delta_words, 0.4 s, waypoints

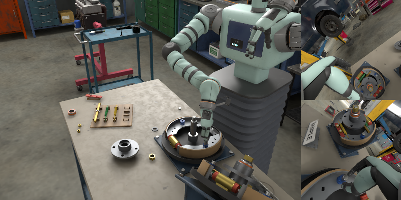R 203 703 869, 0 100 -1, -34 -1 -94, 10, tips 13 24 104, 13 56 105, 5 36 57. L 303 287 747, 0 100 0, 78 0 63, 81, tips 13 10 103, 18 -89 104, 3 -90 105. Base. Camera 814, -2 51 86, 100 3 0

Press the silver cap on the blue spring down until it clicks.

R right 2 down 2 away 10 tipaway 0 open 2t500499500i500500500m500500504 L right 0 tipaway 0 B500500500
